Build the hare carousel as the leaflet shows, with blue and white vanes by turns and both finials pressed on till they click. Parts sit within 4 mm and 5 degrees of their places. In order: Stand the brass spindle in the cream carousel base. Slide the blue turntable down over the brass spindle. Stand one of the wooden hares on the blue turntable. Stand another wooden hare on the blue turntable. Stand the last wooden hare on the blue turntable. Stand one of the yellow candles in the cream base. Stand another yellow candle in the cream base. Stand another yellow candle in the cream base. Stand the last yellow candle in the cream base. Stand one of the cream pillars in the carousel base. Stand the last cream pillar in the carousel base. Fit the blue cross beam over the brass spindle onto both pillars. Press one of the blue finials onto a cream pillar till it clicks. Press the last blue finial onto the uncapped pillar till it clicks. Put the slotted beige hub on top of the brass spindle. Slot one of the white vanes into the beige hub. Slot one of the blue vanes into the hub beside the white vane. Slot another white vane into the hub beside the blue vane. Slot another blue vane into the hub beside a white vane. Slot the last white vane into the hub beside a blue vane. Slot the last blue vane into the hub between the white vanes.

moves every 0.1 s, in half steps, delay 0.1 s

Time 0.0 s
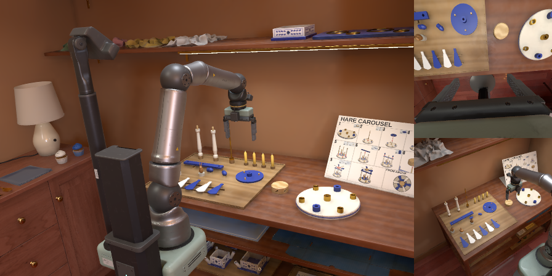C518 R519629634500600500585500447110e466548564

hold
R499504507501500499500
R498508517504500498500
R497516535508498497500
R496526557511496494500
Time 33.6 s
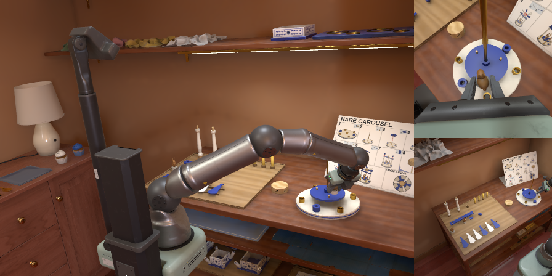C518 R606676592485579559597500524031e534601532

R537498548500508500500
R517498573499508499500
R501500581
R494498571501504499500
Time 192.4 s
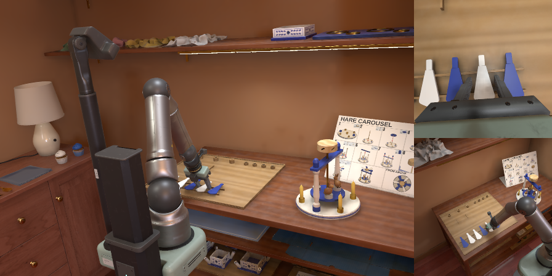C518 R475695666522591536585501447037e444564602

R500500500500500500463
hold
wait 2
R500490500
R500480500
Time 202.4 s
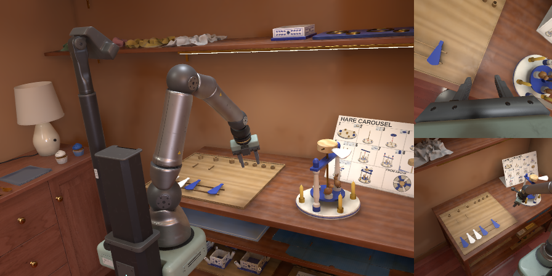C518 R523658631519593530598484488053e472548553

R412536550506516505500
R412536550509516505500
R412534550511516502500
R412534550511518502500e482506543
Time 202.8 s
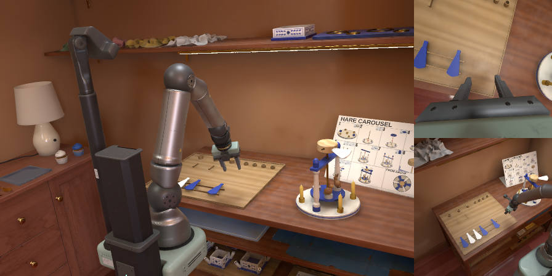C518 R503665642521592533596487475053e468548562

R414534548511516502500e485510546
R419532548513516501500e482510549
R418532547511516502500e473512555
R417532548511516502500e462514561
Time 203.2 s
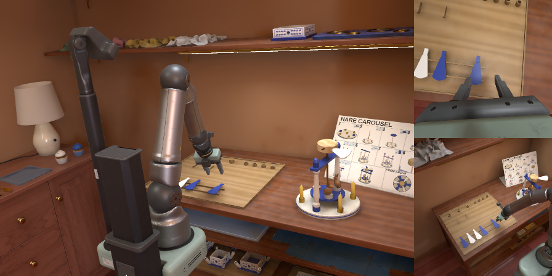C518 R485673652524589538592491463053e464550573

R412532550511516502500
R412534550511516505500
R418532547509514505500
R431526539506512505500
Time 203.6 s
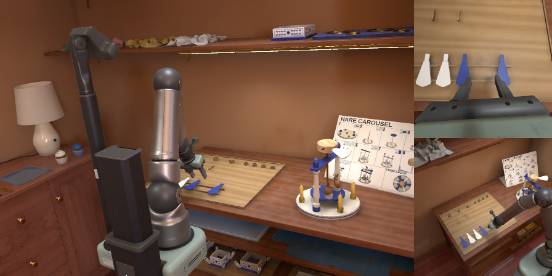C518 R466680663526587542588497452053e456555587

R444520530506510505500
R462514520504506504500
R478510512501504501500
R490504507
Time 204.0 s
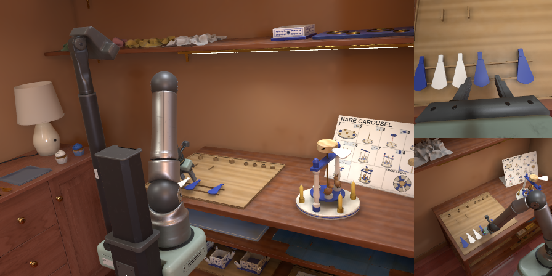C518 R457684668526587543585500447053e453558593

R494502503
hold
hold
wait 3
R504510504
